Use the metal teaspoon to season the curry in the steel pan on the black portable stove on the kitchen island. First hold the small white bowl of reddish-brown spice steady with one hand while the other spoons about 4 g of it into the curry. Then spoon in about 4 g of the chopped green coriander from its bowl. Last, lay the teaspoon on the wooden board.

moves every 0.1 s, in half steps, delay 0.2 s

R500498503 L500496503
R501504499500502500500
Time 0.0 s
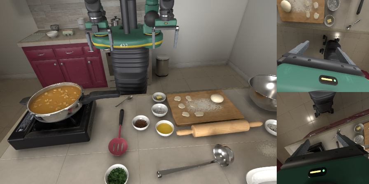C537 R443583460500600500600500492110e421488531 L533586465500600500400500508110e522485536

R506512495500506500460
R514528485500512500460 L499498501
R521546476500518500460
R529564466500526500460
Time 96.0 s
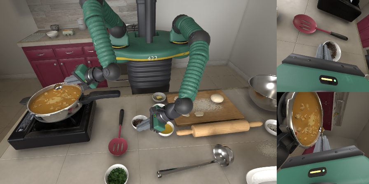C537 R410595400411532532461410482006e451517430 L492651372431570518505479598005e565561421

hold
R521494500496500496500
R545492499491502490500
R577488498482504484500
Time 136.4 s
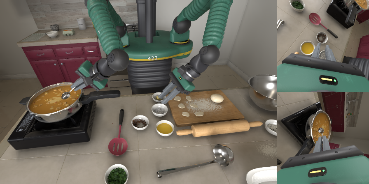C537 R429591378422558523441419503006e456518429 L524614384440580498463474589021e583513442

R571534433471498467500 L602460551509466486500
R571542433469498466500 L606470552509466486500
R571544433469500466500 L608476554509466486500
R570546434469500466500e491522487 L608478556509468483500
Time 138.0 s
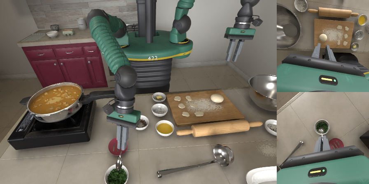C537 R479628330487593465406500534006e456535420 L616592430494598484400495506021e573485490

L536490519503490494500
hold
hold
hold
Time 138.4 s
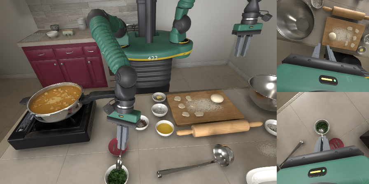C537 R479628331487593465406500534006e456535420 L627590436501599486400500494021e574485490

hold
hold
hold
R497496503 L496498501
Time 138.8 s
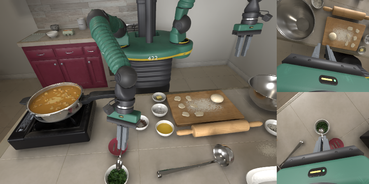C537 R479629331487593465406500534006e456535420 L627590436501599486400500494021e574485490

hold
R496498501
R497498503
hold
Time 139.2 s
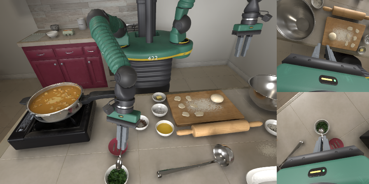C537 R479629331487593465406500534006e456535420 L627590436501599486400500494021e574485490

R499498501
R497508500503500497500
R496520501507500496500
R493524498509500498500
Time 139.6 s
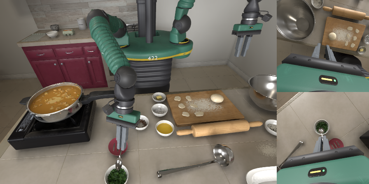C537 R478629330488593466406500534006e456535420 L627590436501599486400500494021e574485490

R496526498509500498500
R497532500
R497536503
R497530503 L498496504
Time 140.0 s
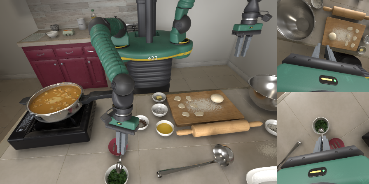C537 R478635330490595472406500534006e457542418 L627590436501599486400500494021e574485490

R499520501497500500500
R497510497491500502500
R495506494486500505500e499496499
R495504491486500505500
